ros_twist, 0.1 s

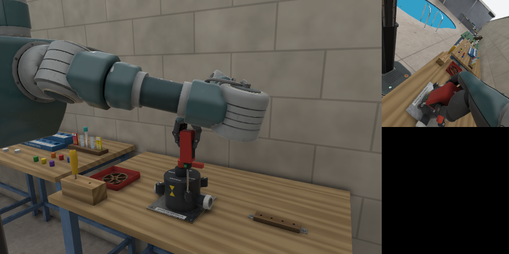R 444 -208 274, 0 0 -100, -15 99 0, 37, tips 19 21 124, 20 72 125, 3 72 125, -13 65 122, -28 68 109. Base. Camera -272 -641 538, 84 49 -24, 50 -86 -1

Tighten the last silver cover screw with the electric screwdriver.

twist: {linear: {x: 0.000, y: 0.000, z: 0.000}, angular: {x: 0.00, y: 0.00, z: 0.00}}
gripper: {position: 0.021}
thumb: {thumb_x: -0.018, thumb_y: 0.001, thumb_z: 0.000}
index: {index_x: 0.000, index_y: 0.000, index_z: 0.000}
middle: {middle_x: 0.000, middle_y: 0.000, middle_z: 0.000}
ring: {ring_x: 0.000, ring_y: 0.000, ring_z: 0.000}
little: {little_x: 0.000, little_y: 0.000, little_z: 0.000}
cmd_vel: {linear: {x: 0.000, y: 0.000}, angular: {z: 0.00}}
